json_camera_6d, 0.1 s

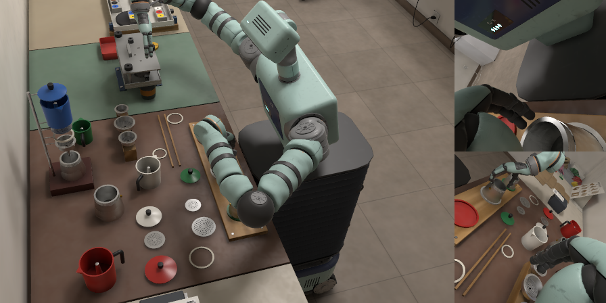R -271 -359 1650, -4 71 70, 20 70 -69, 81, tips 13 -10 103, 18 89 104, 3 90 105. L -5 11 1528, -4 71 70, -41 63 -66, 64, tips 14 0 105, 18 -77 106, 3 -76 105. Base. Camera 1177, 4 -71 -70
{"right": {"position": [-0.271, -0.359, 1.650], "rotation": [0.979, -0.114, 0.168, 0.200, 0.696, -0.690], "gripper": 0.081, "thumb": [0.013, -0.010, 0.103], "index": [0.018, 0.089, 0.104], "middle": [0.003, 0.090, 0.105]}, "left": {"position": [-0.005, 0.011, 1.528], "rotation": [0.911, 0.317, -0.265, -0.411, 0.630, -0.658], "gripper": 0.064, "thumb": [0.014, 0.000, 0.105], "index": [0.018, -0.077, 0.106], "middle": [0.003, -0.076, 0.105]}, "base": [0.000, 0.000, 0.000]}

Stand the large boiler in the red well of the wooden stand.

{"right": {"position": [-0.271, -0.359, 1.650], "rotation": [0.979, -0.114, 0.168, 0.200, 0.697, -0.689], "gripper": 0.081, "thumb": [0.013, -0.010, 0.103], "index": [0.018, 0.089, 0.104], "middle": [0.003, 0.090, 0.105]}, "left": {"position": [-0.005, -0.001, 1.516], "rotation": [0.912, 0.314, -0.263, -0.407, 0.631, -0.660], "gripper": 0.076, "thumb": [0.013, 0.004, 0.105], "index": [0.018, -0.083, 0.106], "middle": [0.003, -0.083, 0.105]}, "base": [0.000, 0.000, 0.000]}
